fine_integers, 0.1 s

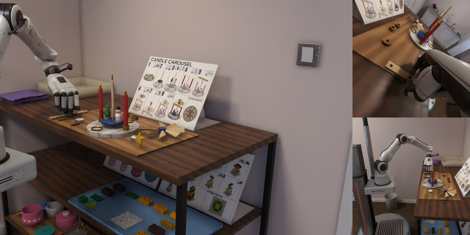R 604 199 11, -1 1 -100, -20 -98 -1, 9, tips 24 43 155, 26 84 157, 9 62 101, -14 57 90, -30 55 81. Base. Camera -522 -1034 456, 83 49 -27, 51 -86 3
60353,19859,1096,-31193,3139,106,865,2421,4330,15469,2566,8448,15658,899,6203,10053,-1383,5700,9001,-2992,5547,8115,0,0,0

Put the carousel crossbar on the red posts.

60355,19783,1069,-31199,3135,111,0,2510,5017,15244,2644,7855,15423,899,6202,9657,-1384,5806,8595,-2948,5656,7819,4,9,0
